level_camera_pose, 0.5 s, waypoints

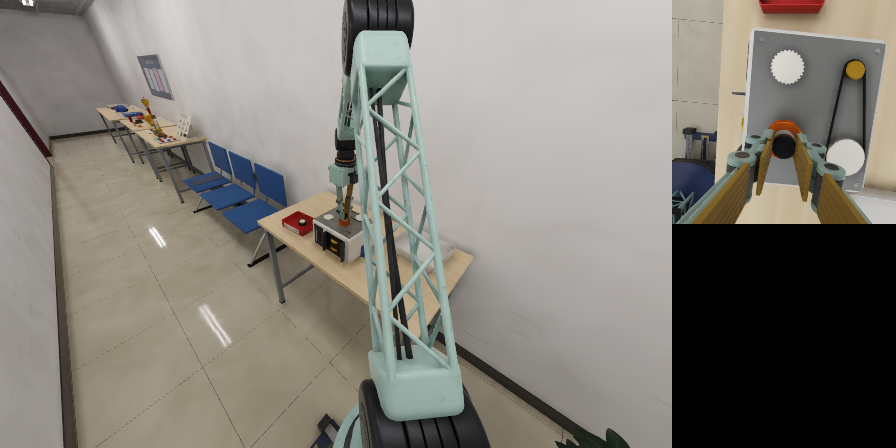R 40 574 935, 0 100 0, 72 0 69, 28. Camera 806, 0 56 83, 100 0 0
R510644484500600500572500569028

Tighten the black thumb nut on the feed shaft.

R510644484500600500596500529040
